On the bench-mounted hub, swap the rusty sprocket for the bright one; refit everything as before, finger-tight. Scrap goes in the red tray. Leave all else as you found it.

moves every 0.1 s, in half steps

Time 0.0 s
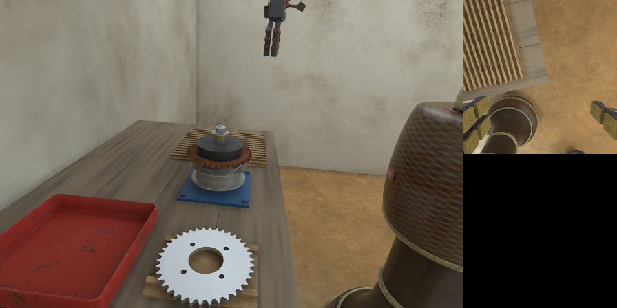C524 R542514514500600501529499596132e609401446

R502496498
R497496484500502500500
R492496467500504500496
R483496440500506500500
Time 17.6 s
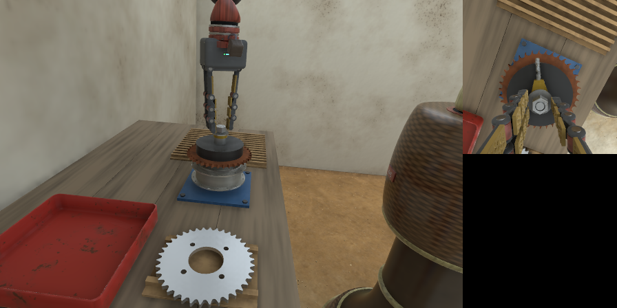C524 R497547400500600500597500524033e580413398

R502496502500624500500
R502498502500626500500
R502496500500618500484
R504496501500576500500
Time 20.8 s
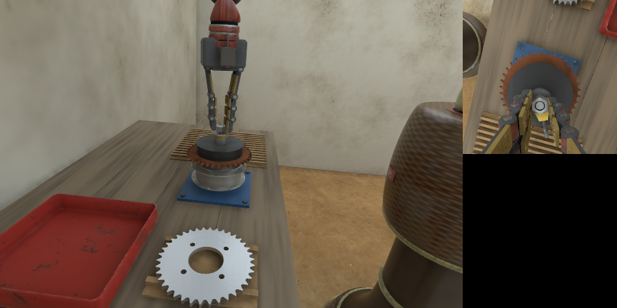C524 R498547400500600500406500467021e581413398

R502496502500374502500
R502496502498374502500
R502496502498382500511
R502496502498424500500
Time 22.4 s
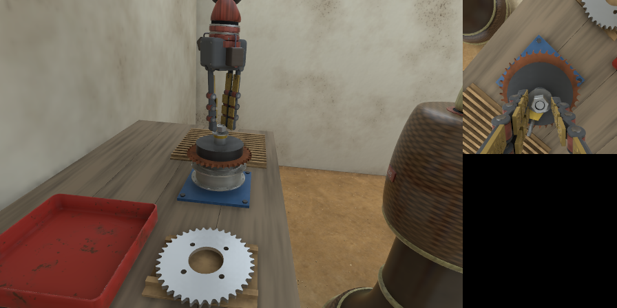C524 R498547400500600500417500444032e581413398

R502496502500626498500
R502496500500626498500
R502496502502624500500
R502496502502624500500
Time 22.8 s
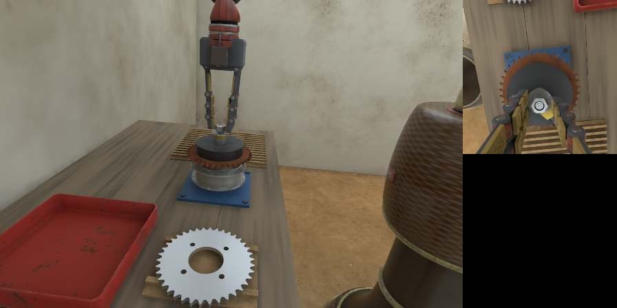C524 R497547400500600500404500528032e581413398

R504496501500626500500
R504496501500626500500
R502496502502624500500
R502498502502624500500
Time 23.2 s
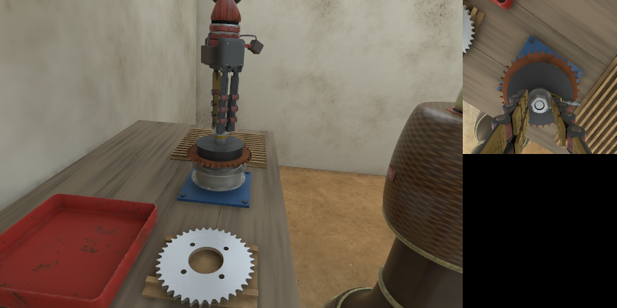C524 R498547400500600500460500592032e581413398

R502498500500626500500
R502496502500626500500
R502494502500624500500
R502496502500624500500
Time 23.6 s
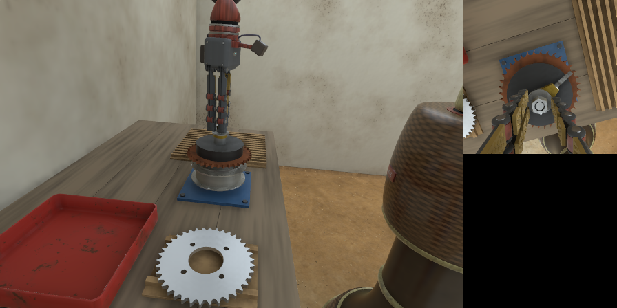C524 R497547400500600500544500590032e581413398

R504496501500626500500
R504496501500626500500
R502496502500624500500
R502498502500624500500
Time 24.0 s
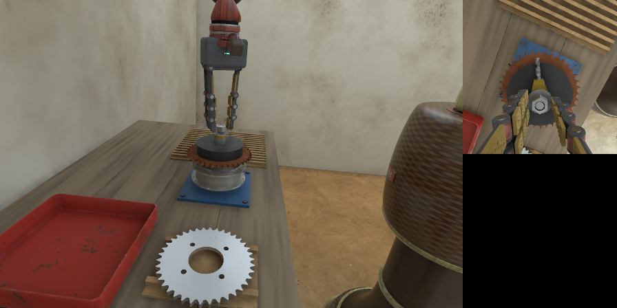C524 R497547400500600500597500524032e581413398

R502498502500626500500
R502496502500626500500
R502496502500616500484
R504496501500576500500
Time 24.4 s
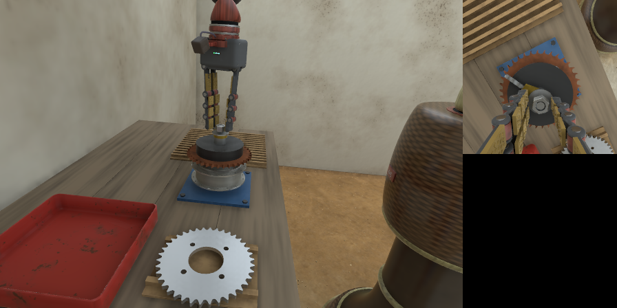C524 R497547400500600500582500442032e581413398

R504496499500532500500
hold
Re477498498
R502496502
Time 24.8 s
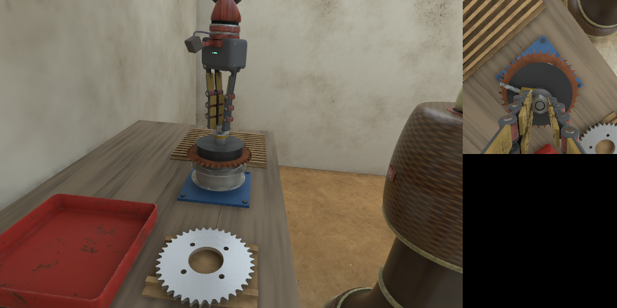C524 R498547400500600500573500431022e581413398

Re480500500
hold
hold
hold
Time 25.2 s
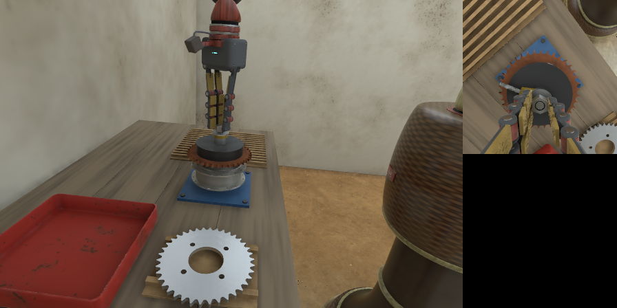C524 R498547400500600500573500431021e580412398

R502496502500454500500
R502496502500408500500
R502496502500382500500
R502496502498380500500
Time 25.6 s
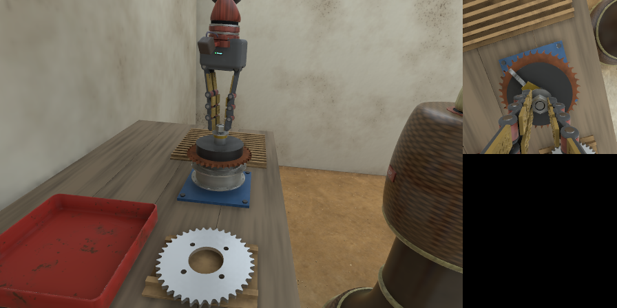C524 R498547400500600500597500475021e580412398

R502496502498380500500
R502496502498380500500
R502496502500380502500
R502496502498380502500
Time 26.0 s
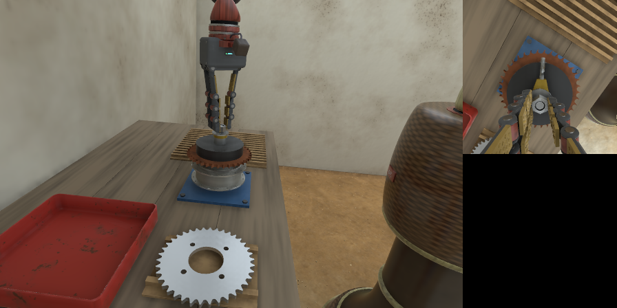C524 R498547400500600500583500555021e580412398

R502496502498380500500
R502496502498380500500
R502496502498380502500
R502496502498380502500
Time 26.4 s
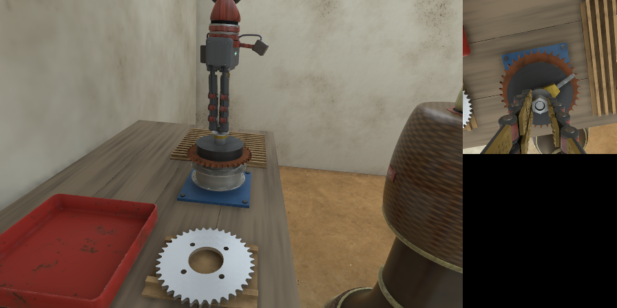C524 R498547400500600500515500599021e580412398

R502496502498382500500
R502496502500382500500
R502496502498380500500
R502496502498380502500
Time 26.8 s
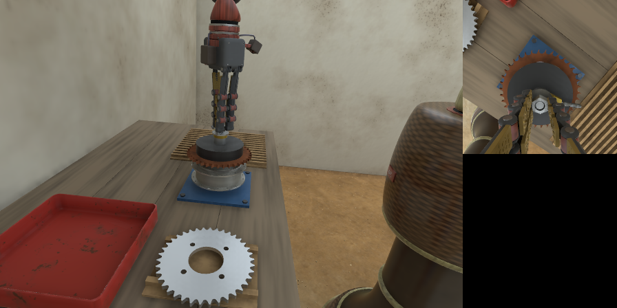C524 R498547400500600500437500578021e580412398

R502496502498380502500
R502496502500380502500
R502496502500380500500
R502496502498380500500
